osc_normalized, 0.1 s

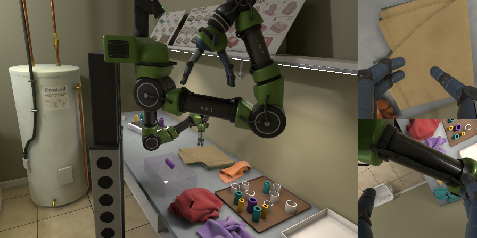R 233 -344 1480, 0 0 -100, 100 0 0, 126, tips 0 -75 146, 12 74 147, -12 74 147. L 405 313 979, 0 1 -100, 21 98 1, 38, tips 0 28 145, 12 -27 146, -12 -27 147. Base. Camera 37 -1031 1590, 15 94 -32, 99 -15 5

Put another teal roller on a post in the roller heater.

[0.000, 0.000, 0.000, 0.000, 0.000, 0.000, -1.00, 0.000, 0.000, 0.000, 0.000, 0.000, 0.000, 0.000, 0.000, 0.000, 0.086, -0.121, -0.006, -0.001, -0.001, -0.053, 0.40, 0.000, 0.000, 0.000, 0.000, 0.000, 0.000, 0.000, 0.000, 0.000, 0.000, 0.000, 0.000]
